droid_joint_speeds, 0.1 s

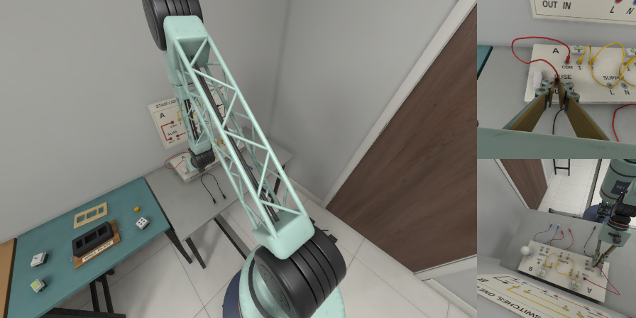R joints 7 50 135 -2 -48 2, 779 -85 882, 67 -5 -74, -11 -99 -2, 11. Torso joints 197. Base. Camera 43 156 1631, 55 -47 -69, -65 -76 0

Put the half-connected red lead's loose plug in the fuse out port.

[-0.01, 0.04, 0.01, 0.01, -0.05, 0.00, 0.97, 0.000, 0.000, 0.000, 0.00]
